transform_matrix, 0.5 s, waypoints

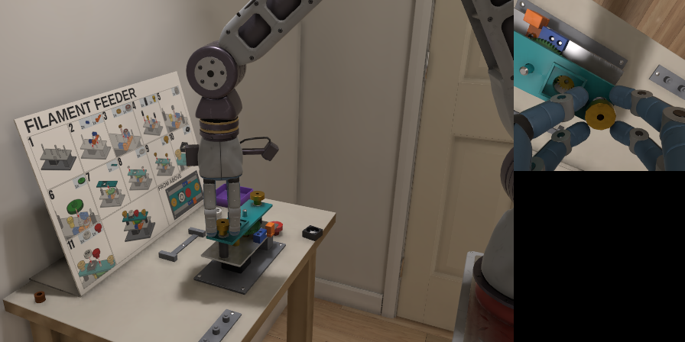R 762 140 114, 0 0 -100, -52 86 0, 18, tips 18 -17 147, 18 17 147, -18 17 147, -18 -17 147. Base. Camera 396 762 495, 41 -83 -37, -90 -44 -1
matrix: -0.856 -0.517 -0.001 0.762 -0.517 0.856 0.004 0.140 -0.001 0.004 -1.000 0.114; gripper: 0.018; thumb: 0.018 -0.017 0.147; index: 0.018 0.017 0.147; middle: -0.018 0.017 0.147; ring: -0.018 -0.017 0.147
base: 0.000 0.000 0.000

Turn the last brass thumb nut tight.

matrix: 0.056 -0.998 -0.005 0.762 -0.998 -0.056 0.002 0.140 -0.002 0.005 -1.000 0.114; index: 0.018 0.018 0.147; middle: -0.018 0.017 0.146; ring: -0.018 -0.018 0.147
